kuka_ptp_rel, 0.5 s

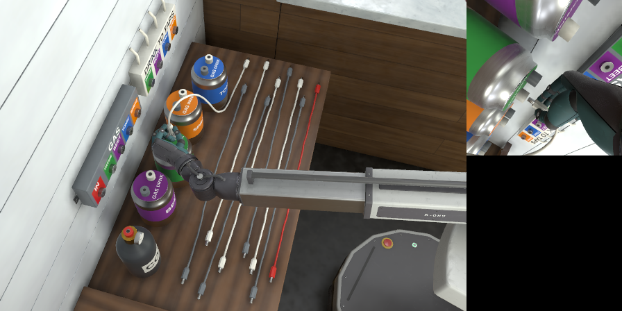R joints -24 80 282 -90 -44 9, 932 199 988, 52 -84 -13, 85 53 -4, 11, tips 16 32 122, 24 58 122, 5 58 123, -8 28 64, -17 31 56. Torso joints 664. Base. Camera 383 732 2155, 26 -42 -87, -85 -53 0

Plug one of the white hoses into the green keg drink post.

PTP_REL {A1 0.11, A2 -0.53, A3 2.2, A4 -1.38, A5 -0.14, A6 -0.12}
GRIP(0.0)
